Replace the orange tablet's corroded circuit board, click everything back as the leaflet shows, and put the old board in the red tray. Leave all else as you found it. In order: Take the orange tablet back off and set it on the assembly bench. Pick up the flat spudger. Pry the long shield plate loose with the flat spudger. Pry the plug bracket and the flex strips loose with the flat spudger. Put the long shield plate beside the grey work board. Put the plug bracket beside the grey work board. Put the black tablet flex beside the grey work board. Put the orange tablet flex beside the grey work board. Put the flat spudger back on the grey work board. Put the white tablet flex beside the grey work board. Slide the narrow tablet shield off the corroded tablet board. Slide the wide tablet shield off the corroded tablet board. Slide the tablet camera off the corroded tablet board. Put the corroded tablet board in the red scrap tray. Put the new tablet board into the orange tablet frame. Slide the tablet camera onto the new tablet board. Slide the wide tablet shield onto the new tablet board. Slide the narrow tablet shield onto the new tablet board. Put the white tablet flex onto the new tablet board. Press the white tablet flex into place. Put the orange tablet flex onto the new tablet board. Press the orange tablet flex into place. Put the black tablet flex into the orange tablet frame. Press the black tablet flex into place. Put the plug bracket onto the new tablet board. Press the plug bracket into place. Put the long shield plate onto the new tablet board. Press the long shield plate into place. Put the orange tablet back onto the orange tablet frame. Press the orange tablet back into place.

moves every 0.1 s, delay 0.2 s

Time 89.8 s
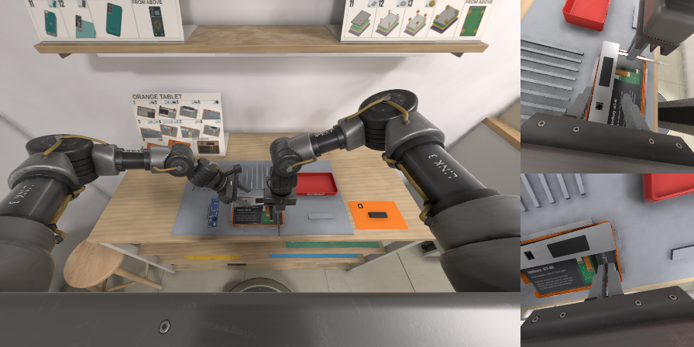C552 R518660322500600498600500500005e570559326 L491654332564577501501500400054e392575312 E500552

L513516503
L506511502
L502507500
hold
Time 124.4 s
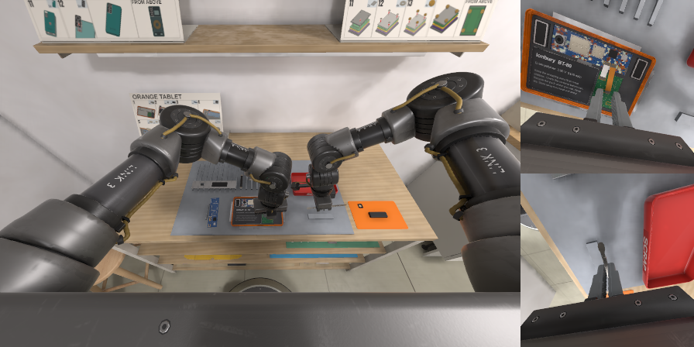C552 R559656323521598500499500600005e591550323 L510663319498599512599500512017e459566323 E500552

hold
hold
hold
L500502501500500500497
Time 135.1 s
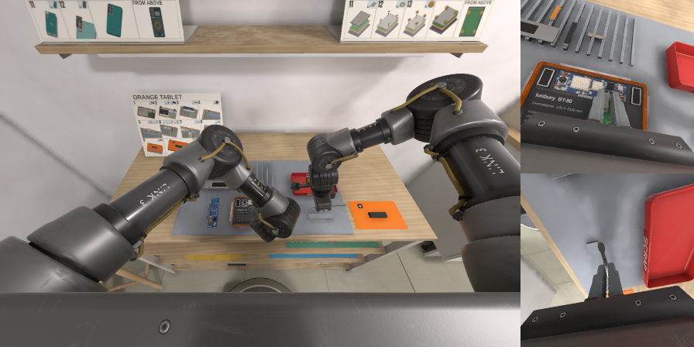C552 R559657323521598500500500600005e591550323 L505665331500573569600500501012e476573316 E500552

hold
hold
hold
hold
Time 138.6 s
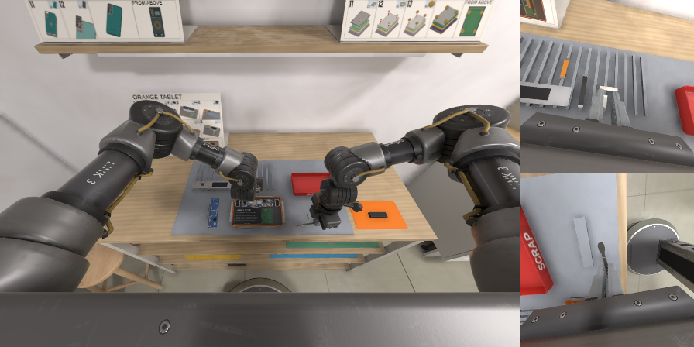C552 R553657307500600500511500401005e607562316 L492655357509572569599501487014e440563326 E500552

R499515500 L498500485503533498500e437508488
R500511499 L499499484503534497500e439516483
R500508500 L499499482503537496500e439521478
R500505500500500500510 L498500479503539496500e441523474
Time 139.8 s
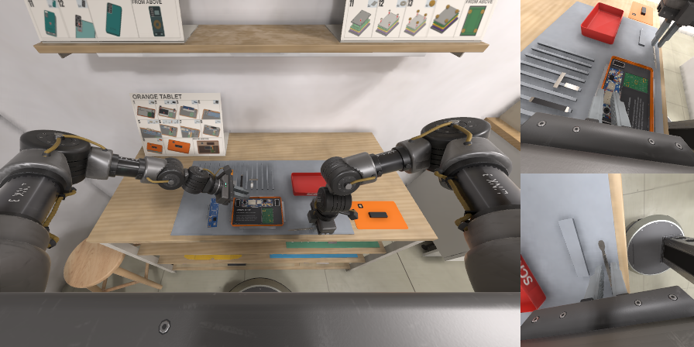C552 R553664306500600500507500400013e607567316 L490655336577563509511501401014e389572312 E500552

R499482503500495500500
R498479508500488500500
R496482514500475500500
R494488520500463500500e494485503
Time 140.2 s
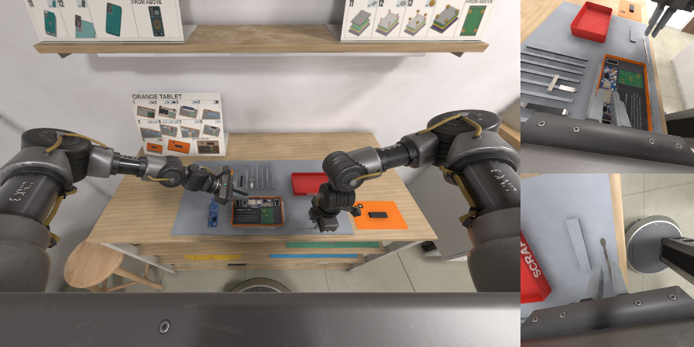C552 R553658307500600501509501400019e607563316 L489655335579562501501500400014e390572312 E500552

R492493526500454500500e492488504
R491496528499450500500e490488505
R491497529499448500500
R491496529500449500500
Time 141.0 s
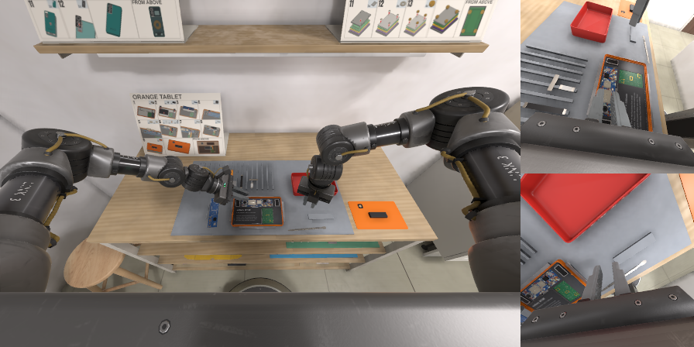C552 R548651325500600500595500467019e601554319 L489655335579562501501500400014e390572312 E500552

R499500505501490500500
hold
hold
hold
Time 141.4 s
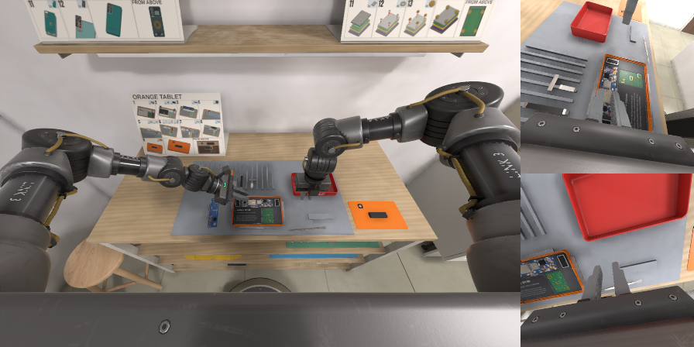C552 R546651331500600500600500500019e598552320 L489655335579562501501500400014e390572312 E500552

L508504499500500497500
L516509499500500494500
L525514499500501491500
L528516500500501490500
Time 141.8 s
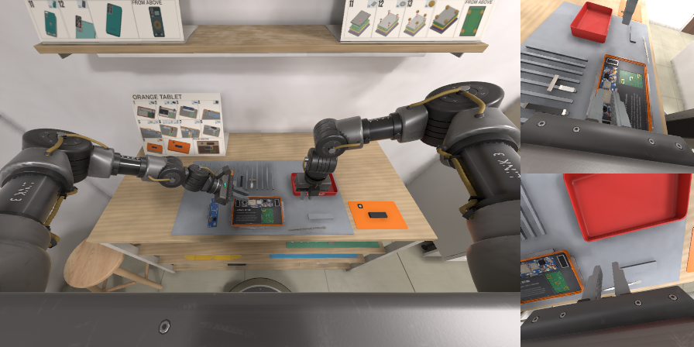C552 R546651331500600500600500500019e598552320 L489655335579561501501500400014e390573312 E500552

R500500500 L522516500500500493500
L514513500
L506509500
L502507499500500499500
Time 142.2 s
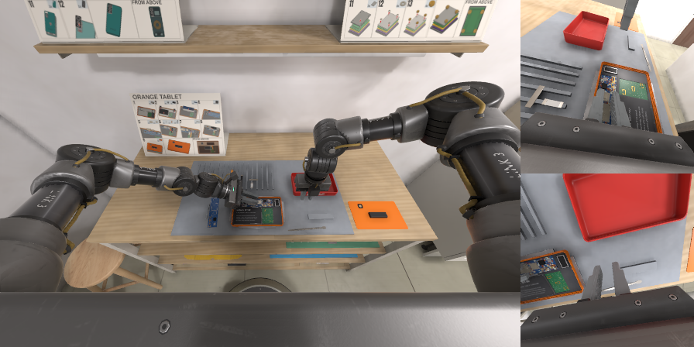C552 R546651331500600500600500500019e598552320 L499662334586551500500500400014e397584312 E500552

hold
hold
L498505500500499501497
hold
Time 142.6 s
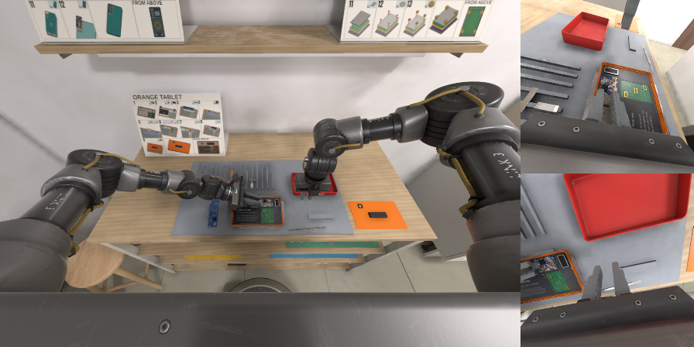C552 R546651331500600500600500500019e598552321 L501664335587549500500500400014e399587312 E500552

hold
L499504499499500502497
hold
L499504499500500502497
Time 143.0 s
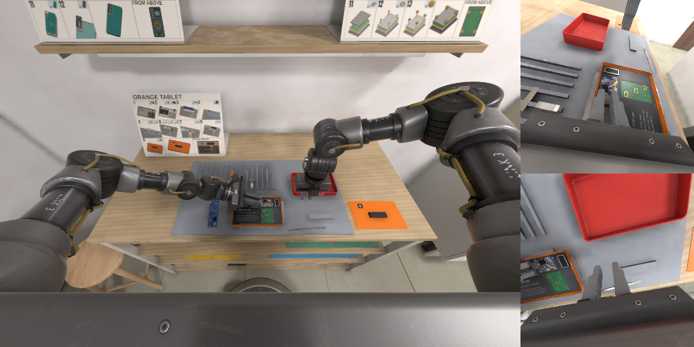C552 R546651331500600500600500500019e598552321 L501664335587549501501501400011e398587312 E500552

L499504499500500501500
hold
hold
hold
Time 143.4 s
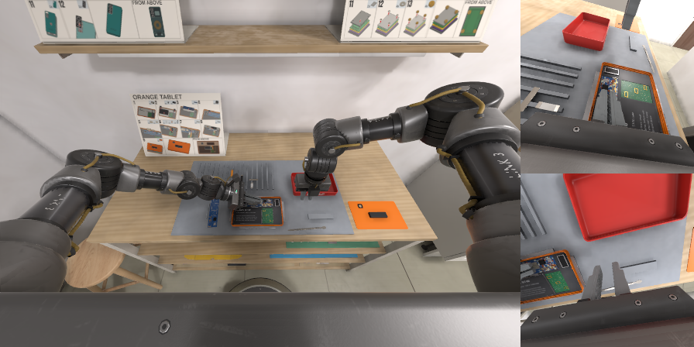C552 R546651331500600500600500500019e598552321 L501664335587549501501501400003e398587312 E500552

L499502499500500501509
L499499499
L499495496
L499492491500499500500
L498493482
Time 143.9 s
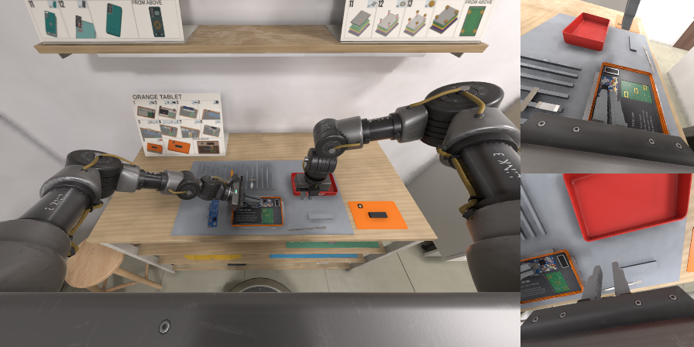C552 R546651331500600500600500500019e598552320 L501664334587549501501501400004e398587311 E500552

L497497475
L497501475
L498503479
R500500500 L499504488e498502498
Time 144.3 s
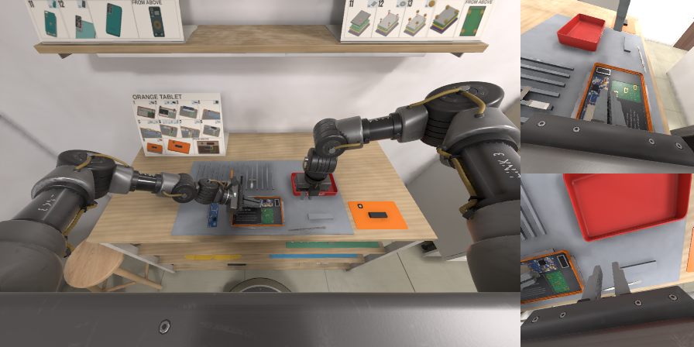C552 R546651331500600500600500500019e598552321 L501661328587549502502501400004e394586310 E500552

L500504495500500500510e501501500
L500502499500500500509
hold
hold
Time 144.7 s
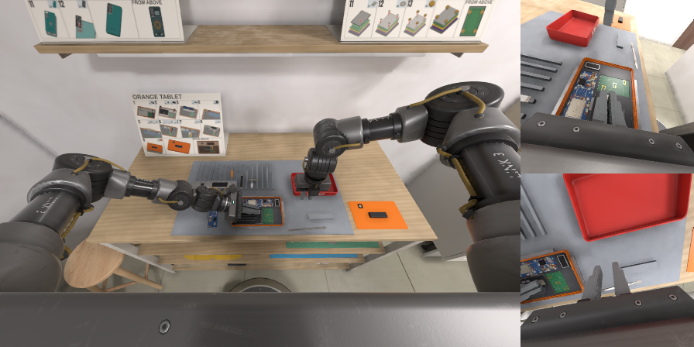C552 R546651331500600500600500500019e598552320 L500663323587549502502501400004e393587309 E500552

hold
L498498501
L494494503
L485489508500500503500
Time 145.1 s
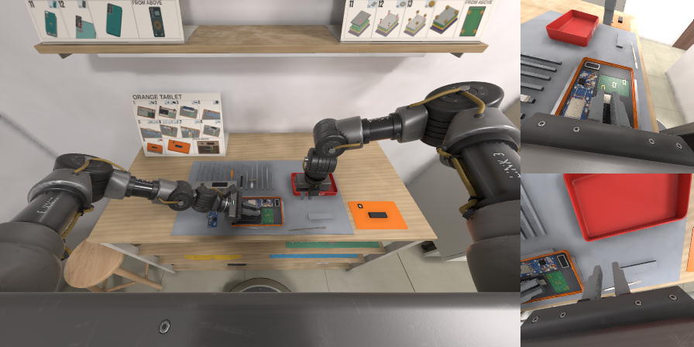C552 R546651331500600500600500500019e598552321 L500663323587549502502501400013e393587309 E500552

L475487514500501505500
L466486522500501508500
L462488525499501509500
L469490521499500508500
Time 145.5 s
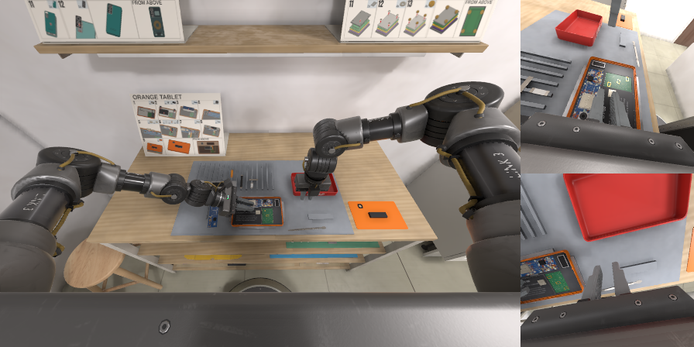C552 R546651331500600500600500500019e598552320 L494659326585552502502501400013e389582309 E500552

L478494514500500506500
L490498507
L496499504
hold
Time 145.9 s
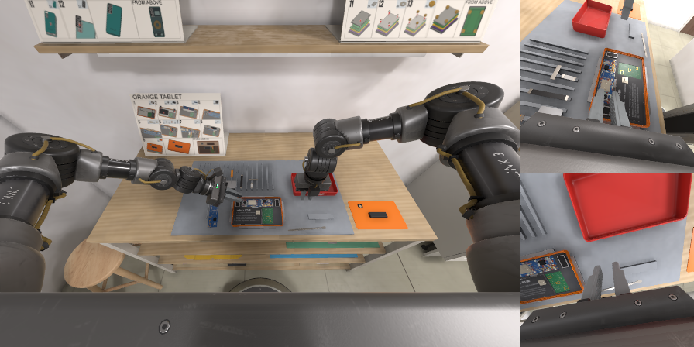C552 R546651331500600500600500500019e598552320 L482655334579561501501501400013e385572309 E500552

hold
hold
hold
L501500499
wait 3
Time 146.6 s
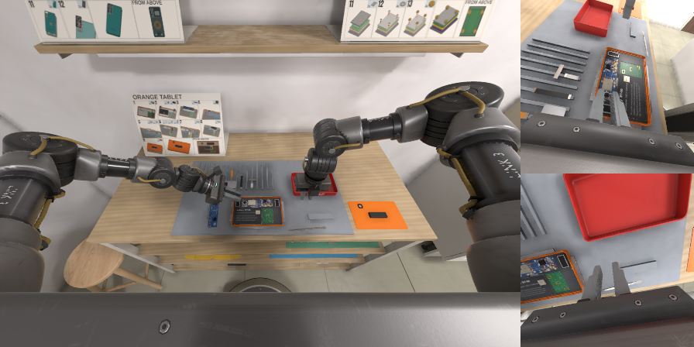C552 R546651331500600500600500500019e598552320 L481656334579561501501501400013e384571309 E500552

L508503500500500497500
L516508500500501494500
L525514499499501491500
L528516500500500490500e518528502
L523516499500500493500
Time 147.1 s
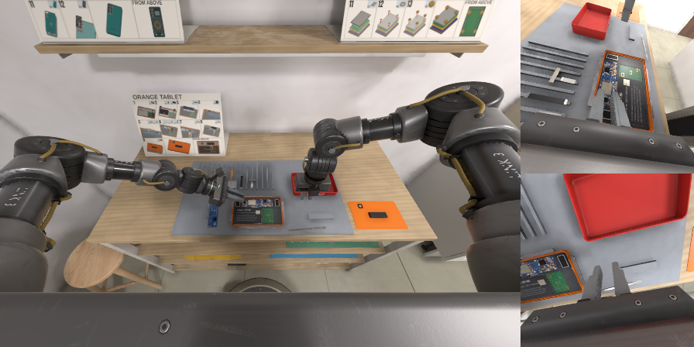C552 R546651331500600500600500500019e598552321 L485658334582557500500500400013e386574309 E500552

L513513499
L505510500500500499500
L501507500
L500504500
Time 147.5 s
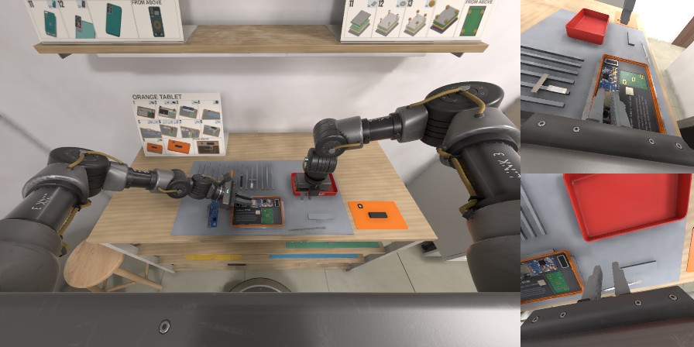C552 R546651331500600500600500500019e598552320 L493663334586551500500500400013e393583310 E500552

hold
L499504500500500501497
hold
L499504499
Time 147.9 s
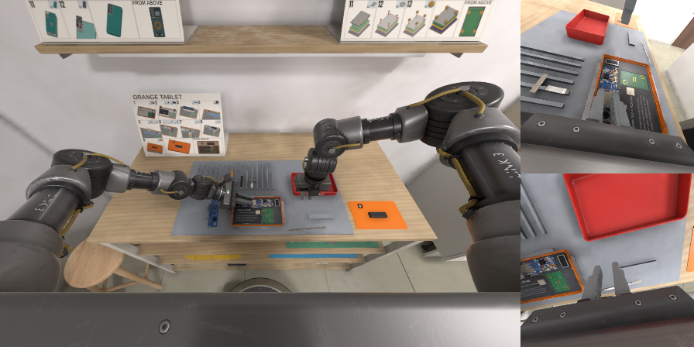C552 R546651331500600500600500500019e598552321 L494664334587550500500500400013e393585310 E500552

L499504499499499501497
hold
hold
hold
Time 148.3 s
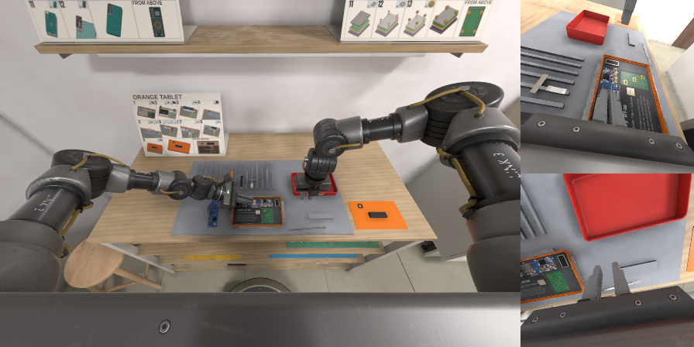C552 R546651331500600500600500500019e598552321 L494664334587549500500500400004e393585310 E500552

hold
L499501499
L499498499500500501500
L499495496
L499492491
L497493482500500500500
L496497476
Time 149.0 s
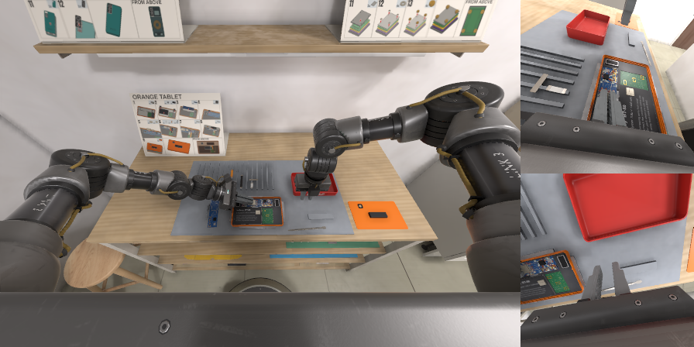C552 R546651331500600500600500500019e598552320 L494663334587550501501500400004e392584309 E500552

L496501475
L497503480
L498504488
L499504495500500499509
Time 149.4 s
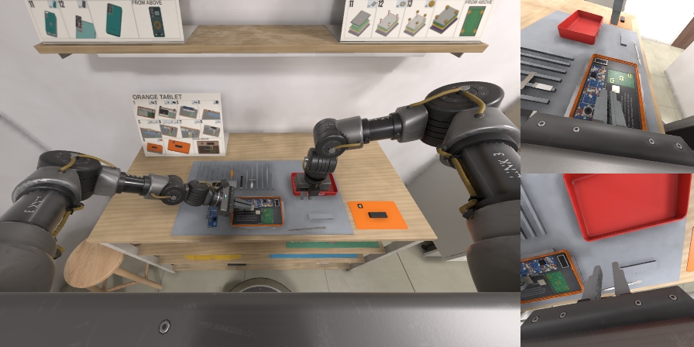C552 R546651331500600500600500500019e598552321 L492661327587550501501500400004e388584307 E500552

hold
L500501500500500500500
hold
L500500500
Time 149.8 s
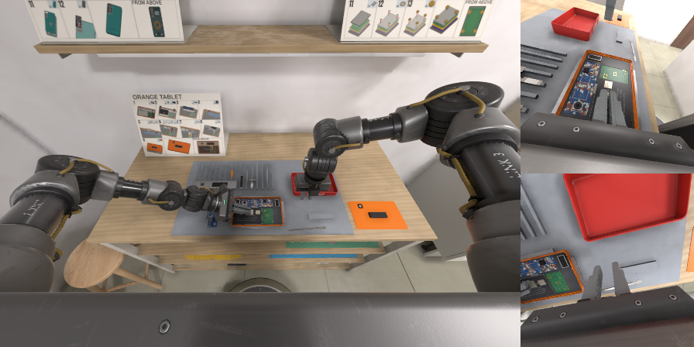C552 R546651331500600500600500500019e598552320 L492663323587549501501500400006e387585306 E500552

L499498500500500501500
L497495501500500503506
L495493504500500510500
L493492507500500518500
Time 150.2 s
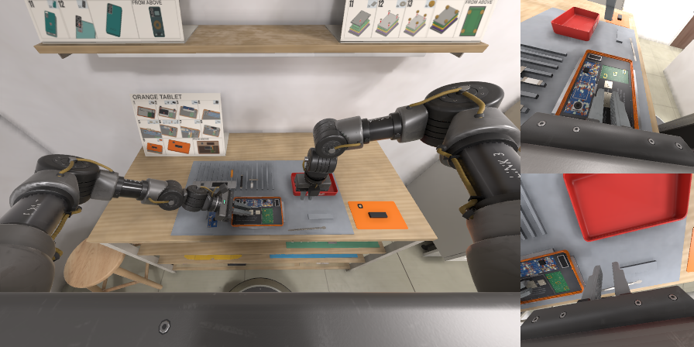C552 R546651331500600500600500500019e598552320 L492663323587549501501500400013e387585306 E500552

L492493510499501528500
L490496512499501535500e537451532
L489496514500500540500e555449535
Re499497500 L488496514500500541500e571450533
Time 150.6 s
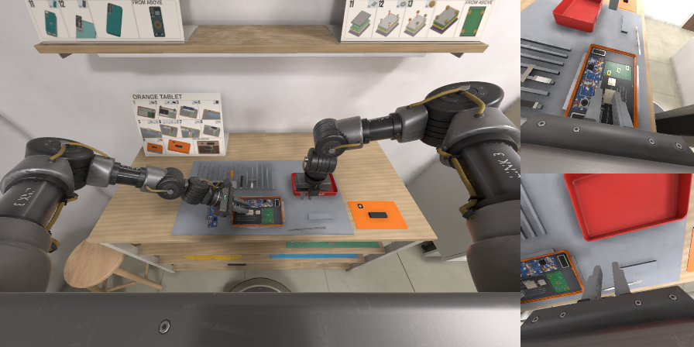C552 R546651331500600500600500500019e599552321 L489660325574567500500500400019e390574312 E500552

L488494515500500540500e582452529
L488494514500500537500
L490494510500500529500e565479510
L493496506500500520500e542495504
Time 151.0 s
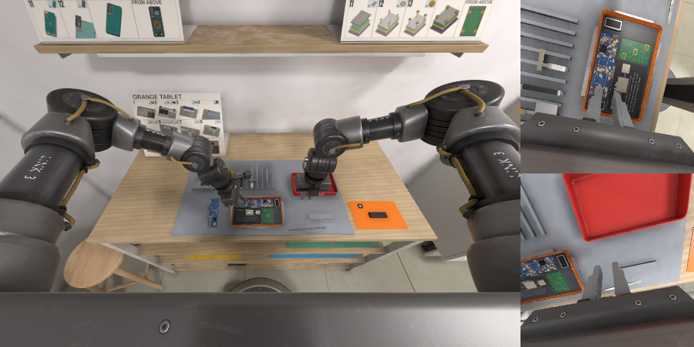C552 R546651331500600500600500500019e598552320 L484659330530595500500500400019e414555324 E500552

L496498503500500511500e520503502
Le510505500
hold
hold
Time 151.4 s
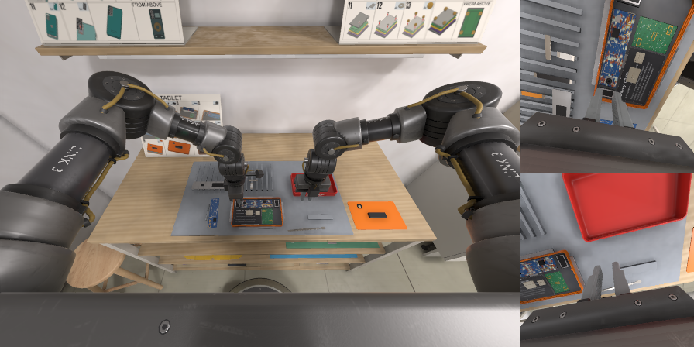C552 R546652331500600500600500500019e597553321 L481658334502600500500500400019e432551326 E500552

hold
L503504499
L505509499
L508514499
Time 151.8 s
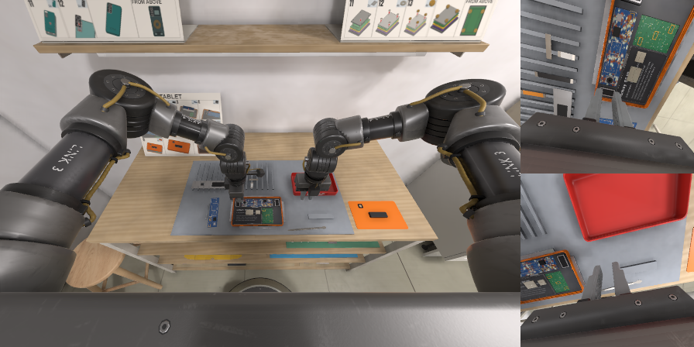C552 R546651331500600500600500500019e598551321 L481656334500600500500500400019e433550326 E500552

L510516500
L508516499
L505514499
L502509500
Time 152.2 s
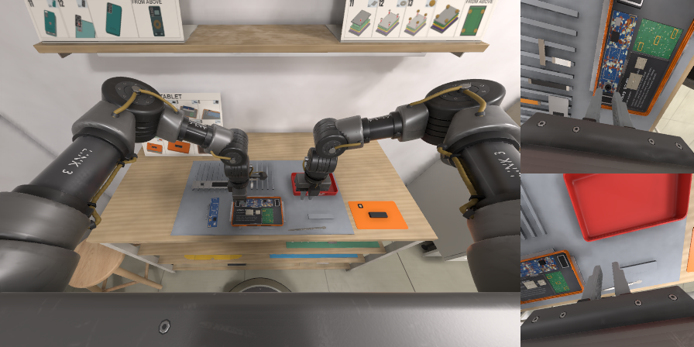C552 R546651331500600500600500500019e598551320 L484661333500600500500500400019e437554326 E500552

L500505500
L500502500
hold
hold
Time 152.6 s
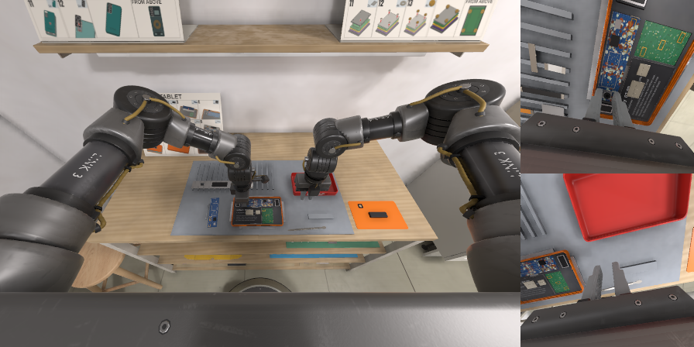C552 R546651331500600500600500500019e598551321 L485665333500600500500500400019e438557326 E500552

L500500500500500500497
hold
hold
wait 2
L500499500500500500497
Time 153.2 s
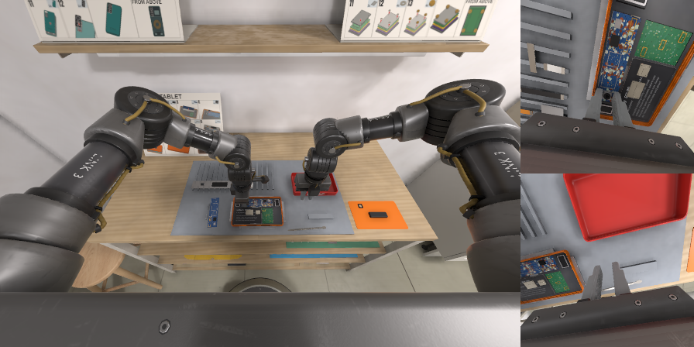C552 R546651331500600500600500500019e598551321 L485666333500600500500500400018e438558326 E500552

hold
L500500500500500500497
hold
hold
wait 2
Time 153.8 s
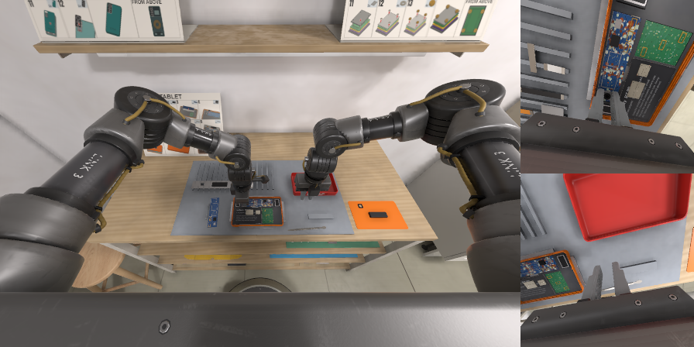C552 R546651331500600500600500500019e598551321 L485665333500600500500500400014e438558326 E500552

L500497499
L499494498
L498492492
L497493485
L495496477
L494500474
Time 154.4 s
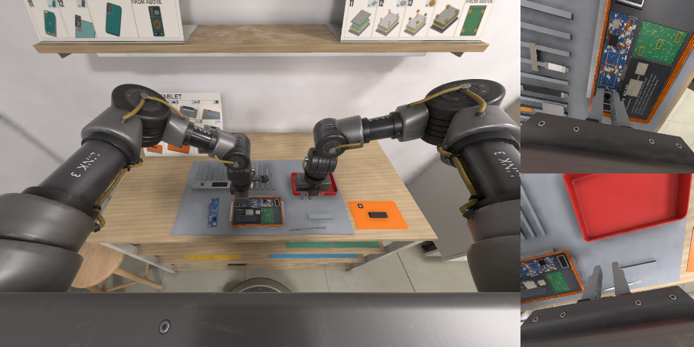C552 R546651331500600500600500500019e598551320 L485664332500600500500500400014e438556326 E500552

L494503477
L496505485
L498505493
L500505497500500500507
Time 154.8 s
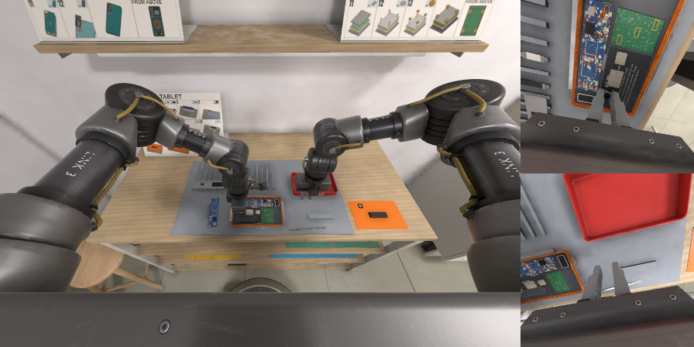C552 R546651331500600500600500500019e598551321 L483663323500600500500500400014e435556326 E500552

hold
L500501500
hold
R499500500 L499499500
